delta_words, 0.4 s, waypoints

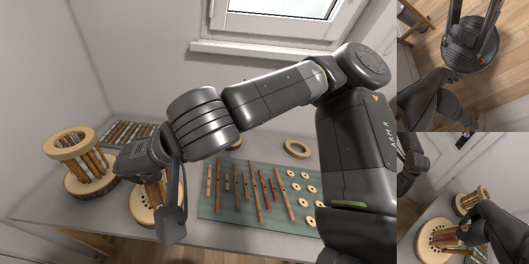R -98 293 165, -3 98 20, -100 -4 8, 1, tips 16 35 124, 17 57 125, 7 45 63, -10 43 56, -22 42 51. L -298 632 -64, -48 88 -4, -88 -48 2, 96, tips 15 12 123, 21 -106 124, 4 -106 125, -13 -107 122, -28 -104 102. Base. Head -24 32. Camera 1271, 4 65 76, 100 -7 0

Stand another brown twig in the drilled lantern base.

R down 7 close 1t500503499i500497499m500500500r500500500l500500500 L right 0 tipaway 0 B499500500
